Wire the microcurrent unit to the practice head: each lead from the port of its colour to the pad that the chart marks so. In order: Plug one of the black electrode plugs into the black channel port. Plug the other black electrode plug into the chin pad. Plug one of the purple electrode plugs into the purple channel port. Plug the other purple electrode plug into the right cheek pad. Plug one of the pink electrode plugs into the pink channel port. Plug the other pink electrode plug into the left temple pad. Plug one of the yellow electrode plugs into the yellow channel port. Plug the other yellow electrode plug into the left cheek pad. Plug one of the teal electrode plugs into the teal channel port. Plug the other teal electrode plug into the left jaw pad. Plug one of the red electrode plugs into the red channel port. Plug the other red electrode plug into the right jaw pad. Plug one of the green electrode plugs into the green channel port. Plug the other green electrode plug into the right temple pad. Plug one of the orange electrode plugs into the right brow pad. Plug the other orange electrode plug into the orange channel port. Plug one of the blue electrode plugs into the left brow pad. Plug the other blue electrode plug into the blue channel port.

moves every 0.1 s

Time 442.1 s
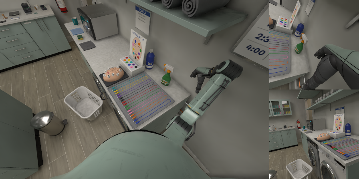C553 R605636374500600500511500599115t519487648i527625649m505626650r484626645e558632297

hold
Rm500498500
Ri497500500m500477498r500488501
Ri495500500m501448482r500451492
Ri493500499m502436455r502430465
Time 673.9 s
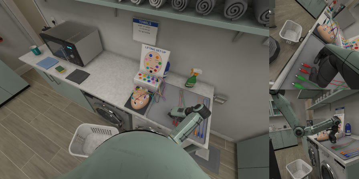C553 R584702336520598500420517558006t522539629i524574630m508552590r487548580e534655270

R496518495500496500500t500499500
R496516496500497500500
R498514497
R499512499
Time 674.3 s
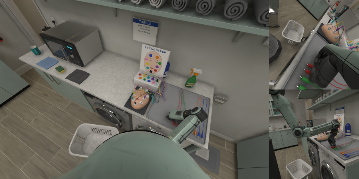C553 R583709335521598500418517555007t522538629i524575630m508552590r487548580e533656268

R500509500
R499506500
R497504502
R494503503
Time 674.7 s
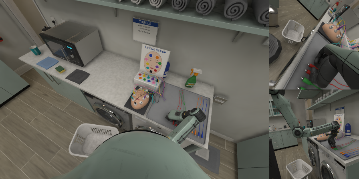C553 R582712336521598500418517555007t522538629i524575630m508552590r487548580e532656268

R493502503501500501500
R492501503502500503500
R493501504503500504500
R494501504503500504500
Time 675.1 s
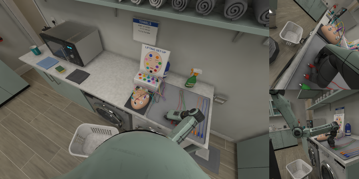C553 R578712337516599504418511555007t522538629i524575630m508552590r487548580e531657268

R493501503504500505500
R493502503505500507500
R494503503505500508500
R495503503505500507500
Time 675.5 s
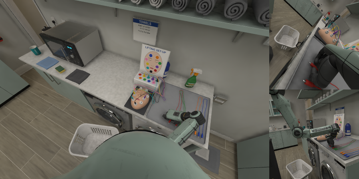C553 R575713339506599511417499556007t522538629i524575630m508552590r487548580e532656267

hold
R498502500i499501501
hold
Ri499501502
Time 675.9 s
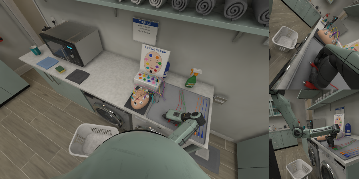C553 R574713339504599512417496556006t522538628i524574630m508552590r487548580e533656267

Rt501501501i500500502
Rt500504501i500496501
R500502500t500504500
R500502500500500500500t500504500i500495500
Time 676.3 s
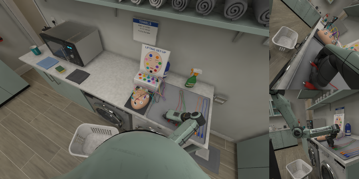C553 R574713339504599512417496556001t522541629i524571630m508552590r487548580e533656267

Rt500503500i500496501
Rt500498500i500499501
Rt500500499i500499500m500500499r500500499
Rt501502498i501498498m500500496r500500497
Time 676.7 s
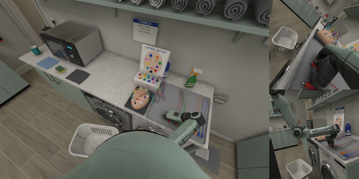C553 R574713340504599512417496556000t522541628i524569630m508552589r487548579e533656267

Ri501497498r500500496
R501498499t501504499i501496499m500500496r500500496
R500494499i500497500m500500496r500500496
R500491500m500500496r500500497
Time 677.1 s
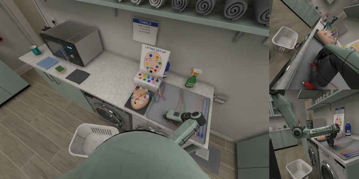C553 R574711339504599512417496556000t522542628i525568630m508552583r487548574e532656267

R500489500t500504499i500497499m500500496r500500497
R500489500m500500496r500501497
R500490500i501496498m500500496r500501497
R500494500t501504498m500500496r500501497
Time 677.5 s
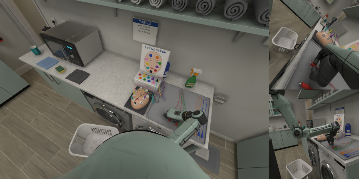C553 R574707339504599512417496556000t522543629i525568630m508552578r487549570e532656267

hold
Rm500501498r500501498
hold
R500497501t501506497i501494497m500501500r500502500
R498482503502502498500t502513494i502488494m500500502r500501501
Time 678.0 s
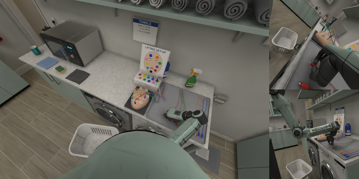C553 R574706339504599512417496556000t522543628i525568630m508553576r487551568e533656267

R496465507504504495500t503520489i504482489
R491457515505505494500t503521488i504481488m500500501
R487456524506506493500i504480488m500501499r500500499
R484461533506506493500t503520489
